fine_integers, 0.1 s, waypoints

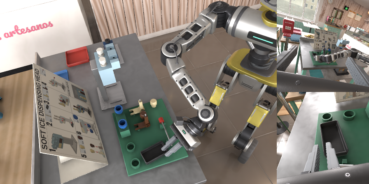R 628 -74 44, 76 -30 -58, -36 -93 0, 16. L 348 337 395, 59 -80 -7, -80 -60 8, 110. Camera 895 130 833, -41 -48 -78, -66 75 -11
62810,-7380,4434,25997,-4876,13453,1551,34840,33748,39477,17368,-7917,15605,11000

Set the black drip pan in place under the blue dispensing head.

63930,-7815,3532,25899,-4761,13472,1551,34750,33806,39479,17417,-7860,15655,11000
